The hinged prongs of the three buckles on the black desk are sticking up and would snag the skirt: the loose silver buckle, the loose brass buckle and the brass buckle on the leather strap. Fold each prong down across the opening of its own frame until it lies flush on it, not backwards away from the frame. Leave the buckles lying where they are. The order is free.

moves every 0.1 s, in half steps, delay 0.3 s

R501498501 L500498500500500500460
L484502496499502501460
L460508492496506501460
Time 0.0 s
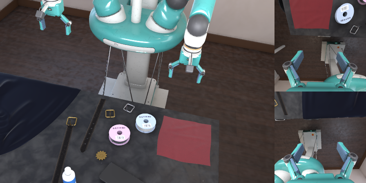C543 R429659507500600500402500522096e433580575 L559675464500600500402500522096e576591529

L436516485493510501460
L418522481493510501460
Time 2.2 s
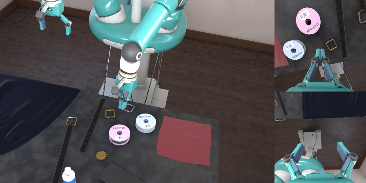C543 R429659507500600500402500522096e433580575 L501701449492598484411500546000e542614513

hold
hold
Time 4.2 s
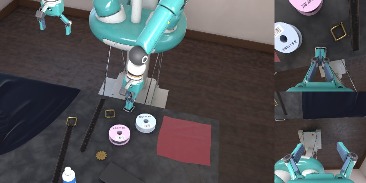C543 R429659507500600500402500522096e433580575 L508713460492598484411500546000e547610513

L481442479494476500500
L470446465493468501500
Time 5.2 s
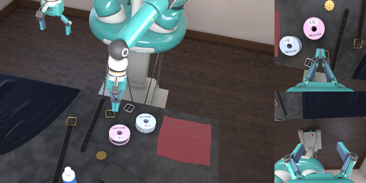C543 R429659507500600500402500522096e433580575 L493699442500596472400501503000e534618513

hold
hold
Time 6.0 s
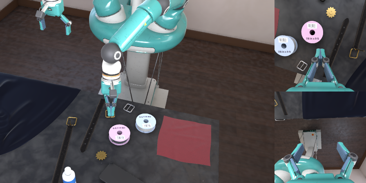C543 R429659507500600500402500522096e433580575 L490703440503595469400500491000e529624513

L496510535
L497516531
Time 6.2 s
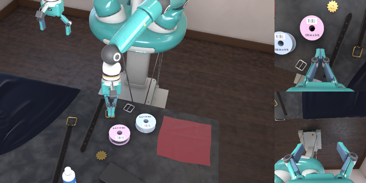C543 R429659507500600500402500522096e433580575 L490705443503595469400500491000e529623513

L499522524
L497524514
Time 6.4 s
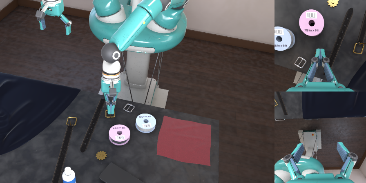C543 R429659507500600500402500522096e433580575 L489706447503595469400500491000e530620514

L499520507
L500510503
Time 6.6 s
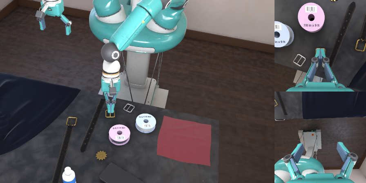C543 R429659507500600500402500522096e433580575 L489709450503595469400500491000e530619515

L501502501
hold
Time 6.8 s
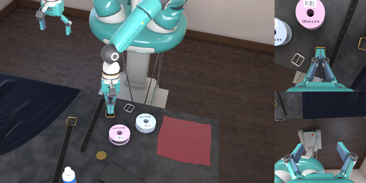C543 R429659507500600500402500522096e433580575 L489711451503595469400500491000e530619515

hold
R507508476493498501460 L503472503500498500540
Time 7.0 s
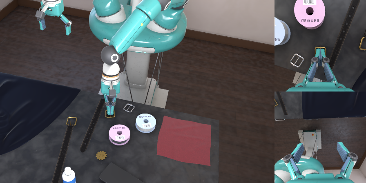C543 R429659507500600500402500522096e433580575 L489712451503595469400500491000e529620514

R515520448484494502460 L504446507500498500540
R523530425480494503460 L511424514500500500540
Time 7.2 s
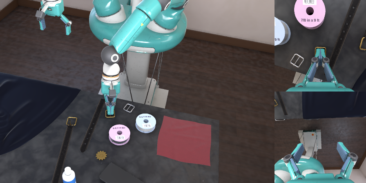C543 R429659507500600500402500522096e433580575 L489713451503595469400500491000e529620514

R526534413480494503460 L521418524500500500540
R527538406480494503460 L529414534500500500540
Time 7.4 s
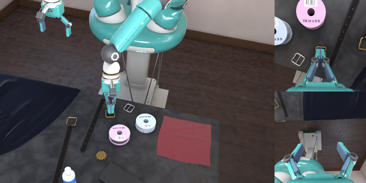C543 R430661503500600497402500521096e433580575 L489709451503595469401500490002e530619515

R529538405479494502460 L533420541500500500540
R527540406479494502460 L539426546501500499540
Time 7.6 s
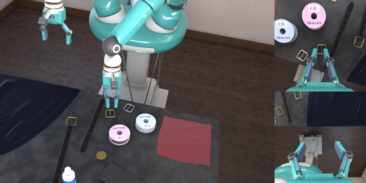C543 R432665495499599490402501519079e434582570 L491701453503595469400500490025e532613517

R527540406479494502460 L541434549503500500536
R527540406480494503471 L536448544
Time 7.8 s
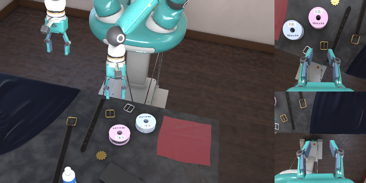C543 R435669484498599483401501517051e435585564 L494692457503595468400500490053e535605520

R527542406480494503500 L527462532
R526544408479494502500 L514480517
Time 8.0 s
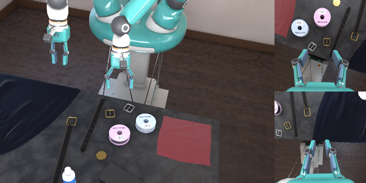C543 R438674475498597476401501514022e437589557 L498685462503595469400500490081e540598524

R526544408479494502500
R527546409477492503500
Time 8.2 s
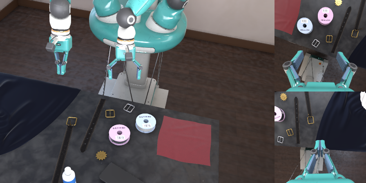C543 R441678465497595470401501512000e439595551 L502680466503595469400500490096e545592528

R527548409477492503500
R525550412479494502500
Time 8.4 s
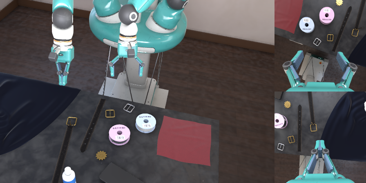C543 R444683455498593463400502510000e441601544 L503679467503595469400500490096e547590530

R523550416480496503500
R521544433486496503500
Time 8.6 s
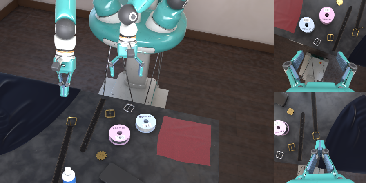C543 R447688445498590456400501507000e443607539 L503679467503595469400500490096e546590530

R515532453490498502500
R505514474
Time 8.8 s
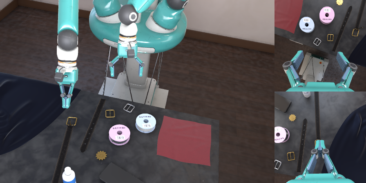C543 R449694436498587450400501505000e446616533 L503679467503595469400500490096e546590530

hold
hold
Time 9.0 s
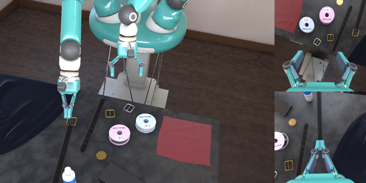C543 R451699429498585447400500503000e449625529 L503679467503595470400500490096e546590530

hold
hold
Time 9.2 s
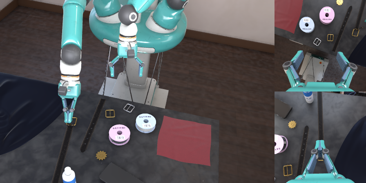C543 R452700427498584446400500504000e451630528 L503679467503595470400500490096e546590530

hold
hold
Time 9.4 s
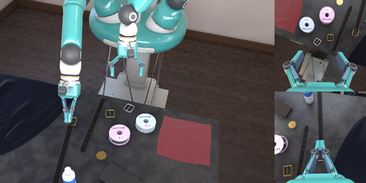C543 R451700427498584445400500504000e451630528 L503679467503595470400500490096e546590530

R501496501
R501494504
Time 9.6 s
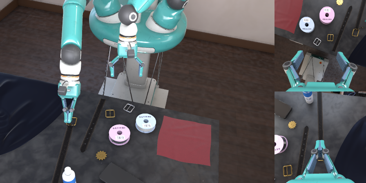C543 R451700427498584445400500504000e451630528 L503679467503595470400500490096e546590530

hold
hold
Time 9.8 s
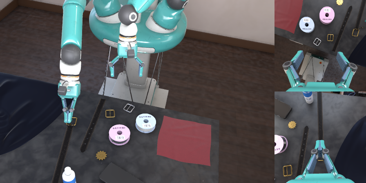C543 R451700427498584445400500504000e451630528 L503679467503595470400500490096e546590530

R500496500
hold
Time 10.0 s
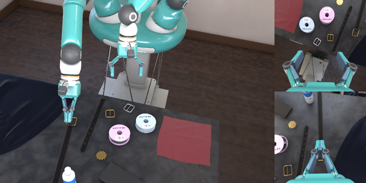C543 R452700427498584445400500504000e451629528 L503679467503595470400500490096e546590530

R500508503
R499526510
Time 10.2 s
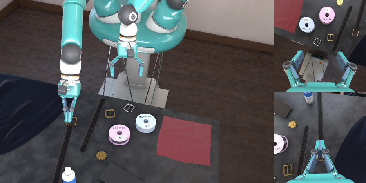C543 R452700427498584445400500504000e450629528 L503679467503595470400500490096e546590530

R499530521
R500516531
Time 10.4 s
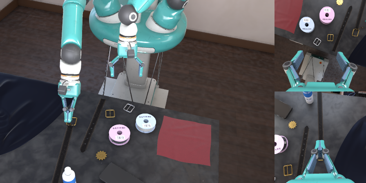C543 R451700427498584445400500504000e451629528 L503679467503595470400500490096e546590530

R502502538
R502502538
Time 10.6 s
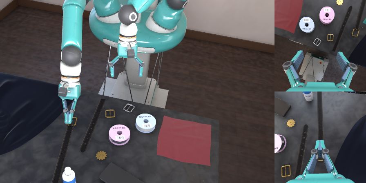C543 R451704429498584446400500504000e450630528 L503679467503595470400500490096e546590530

R503512534
R502522527
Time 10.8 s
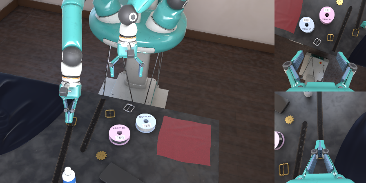C543 R451705432498584445400500504000e449627529 L503679467503595470400500490096e546590530

R500528520
R499526513
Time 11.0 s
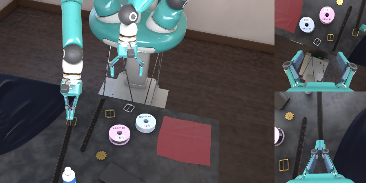C543 R452706436498584445400500504000e447623530 L503679467503595470400500490096e546590530

R500518506
R500506503
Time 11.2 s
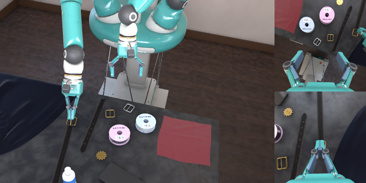C543 R452709438498584445400500504000e446622531 L503679467503595470400500490096e546590530

hold
hold
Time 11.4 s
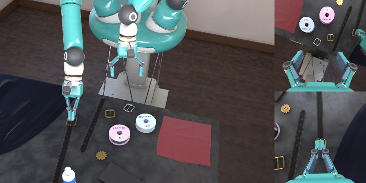C543 R452712439498584445400500504000e446623531 L503679467503595470400500490096e546590530

hold
R500472503500498500540
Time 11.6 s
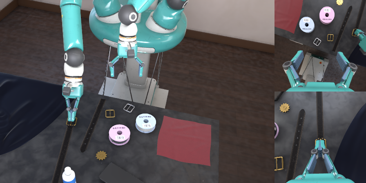C543 R452712439498584445400500504000e446623531 L503679467503595470400500490096e546590530

R499446507500500500540
R496422518500500500540
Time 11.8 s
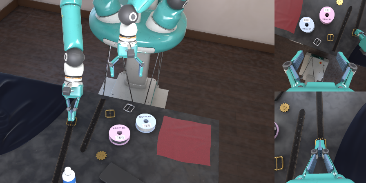C543 R452712439498584445400500504000e446623531 L503679467503595470400500490096e546590530

R493416533500500500540
R489414543500500500540
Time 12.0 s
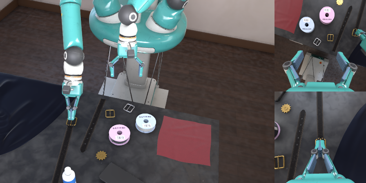C543 R452709440498584445400500503000e445622531 L503679467503595470400500490096e546590530

R486420551500500500540
R485426558500500500540
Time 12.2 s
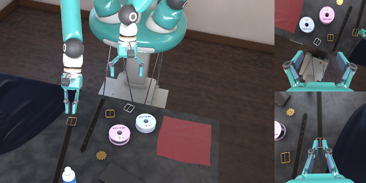C543 R451701442498584445400500503019e445616534 L503679467503595470400500490096e546590530

R484434562503500500540
R486448554503500500529
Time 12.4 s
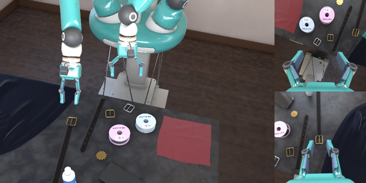C543 R450692447498584445400500503046e443608538 L503679467503595470400500490096e546590530

R489464540
R495482523
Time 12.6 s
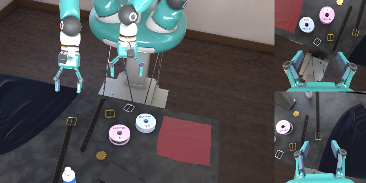C543 R448685453498583445400500503074e441600544 L503679467503595470400500490096e546590530

R497492509
hold
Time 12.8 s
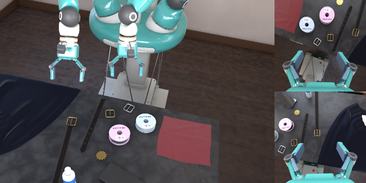C543 R447680458498584445400500503096e440595550 L503679467503595470400500490096e546590530

hold
hold
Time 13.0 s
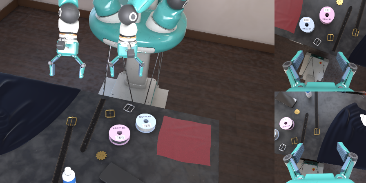C543 R446679460498584446400500503096e439592553 L503679467503595470400500490096e546590530

hold
hold
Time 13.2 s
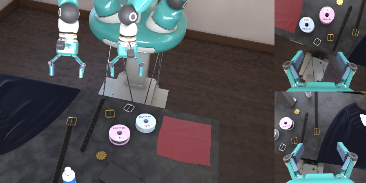C543 R446679460498584446400500503096e439592553 L503679467503595470400500490096e546590530

hold
hold
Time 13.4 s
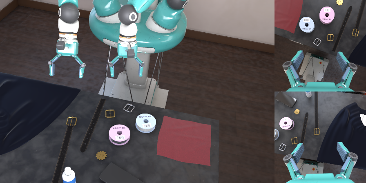C543 R446679460498584446400500503096e439592553 L503679467503595470400500490096e546590530

hold
hold
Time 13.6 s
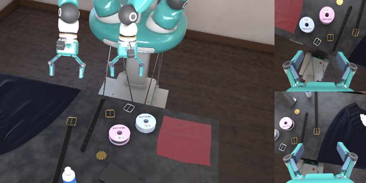C543 R446679460498584446400500503096e439592553 L503679467503595470400500490096e546590530

hold
hold
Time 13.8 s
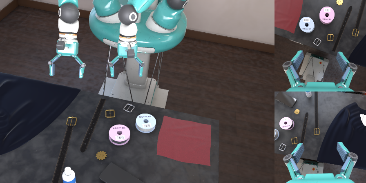C543 R446679460498584446400500503096e439592553 L503679467503595470400500490096e546590530

done
